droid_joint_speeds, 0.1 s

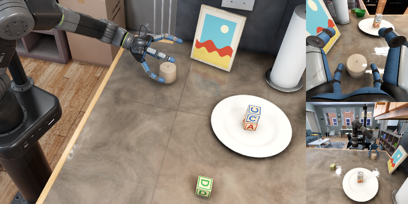R joints -17 28 50 114 63 -61 81, 471 434 93, 92 23 -30, -4 -74 -67, 134, tips 0 -75 147, 75 0 147, 0 74 147, -74 0 147. Camera 868 -344 824, -35 58 -74, 86 52 0

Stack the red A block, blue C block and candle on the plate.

[0.00, 0.00, 0.00, -0.01, 0.00, 0.00, -0.01, 0.16, 0.000, 0.045, 0.000, -0.043, 0.000, 0.001, 0.000, -0.044, 0.001, 0.044, 0.000, 0.001]
